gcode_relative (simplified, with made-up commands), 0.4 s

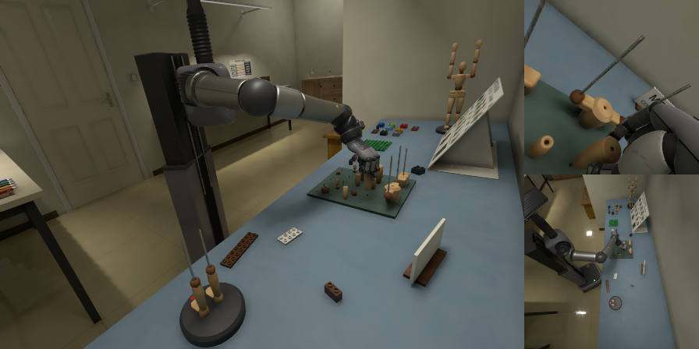R 583 -200 802, 4 3 -100, 61 -79 0, 11, tips 12 23 105, 13 56 106, 5 37 54, -9 36 48. Base. Camera 432 -922 1143, -22 89 -40, 98 19 -12

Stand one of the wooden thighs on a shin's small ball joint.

G91 G1 X-14.1 Y-17.4 Z15.7 A0.1 B0.1 C3.0 S0.0
